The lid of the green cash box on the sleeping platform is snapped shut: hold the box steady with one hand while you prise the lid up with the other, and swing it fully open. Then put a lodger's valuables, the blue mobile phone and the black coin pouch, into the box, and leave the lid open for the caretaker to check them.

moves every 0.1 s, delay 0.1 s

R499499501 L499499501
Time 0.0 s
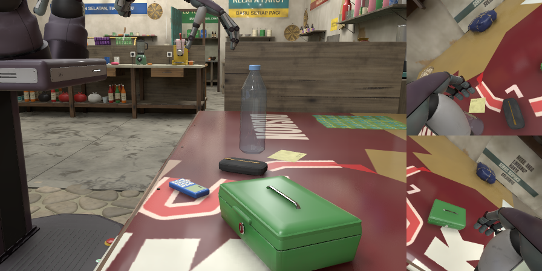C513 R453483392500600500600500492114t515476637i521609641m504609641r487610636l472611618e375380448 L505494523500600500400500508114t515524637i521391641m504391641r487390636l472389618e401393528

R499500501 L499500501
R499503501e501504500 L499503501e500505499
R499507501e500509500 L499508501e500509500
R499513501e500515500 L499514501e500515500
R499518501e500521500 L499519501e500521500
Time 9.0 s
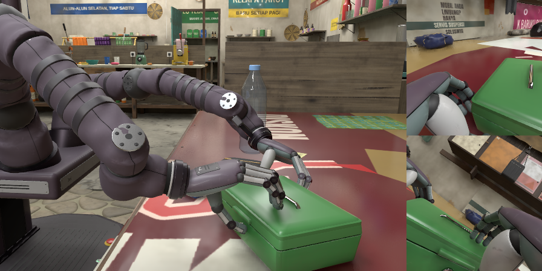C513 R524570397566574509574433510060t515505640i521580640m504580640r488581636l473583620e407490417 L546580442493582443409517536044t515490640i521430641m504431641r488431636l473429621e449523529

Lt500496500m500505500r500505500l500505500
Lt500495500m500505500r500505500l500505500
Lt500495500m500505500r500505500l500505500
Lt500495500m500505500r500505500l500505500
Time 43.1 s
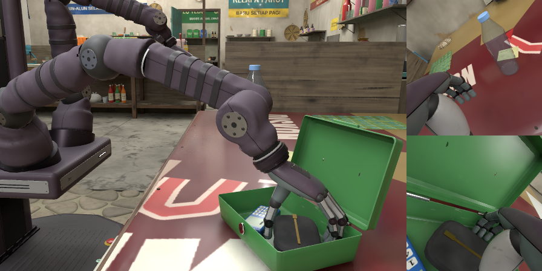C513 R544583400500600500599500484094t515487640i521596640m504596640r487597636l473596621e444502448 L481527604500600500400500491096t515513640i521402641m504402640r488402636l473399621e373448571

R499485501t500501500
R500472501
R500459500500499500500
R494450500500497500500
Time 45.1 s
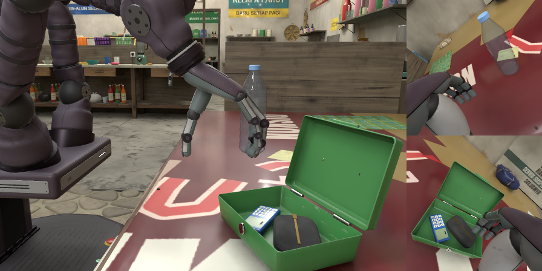C513 R507541398500600500599500510095t515487640i521597641m504597640r487598636l473600621e410467445 L481527604500600500400500491096t515513640i521402641m504402640r488402636l473399621e374448571

hold
hold
hold
hold
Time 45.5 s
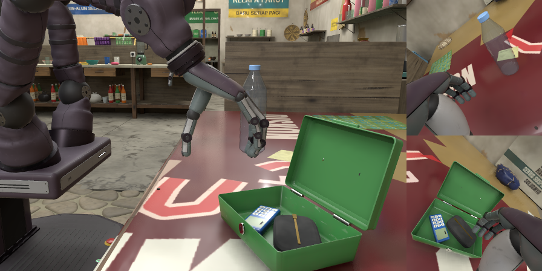C513 R507540397500600500599500510095t515487640i521597641m504597640r487598636l473600621e410467445 L481527604500600500400500491096t515513640i521402641m504402640r488402636l473399621e373448571

hold
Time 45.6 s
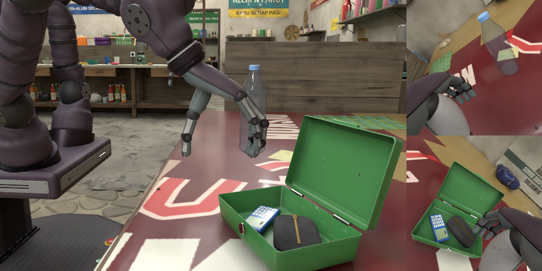C513 R507540397500600500599500510095t515487640i521597641m504597640r487598636l473600621e410467445 L481527604500600500400500491096t515513640i521402641m504402640r488402636l473399621e373448571

hold
hold
hold
hold
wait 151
done
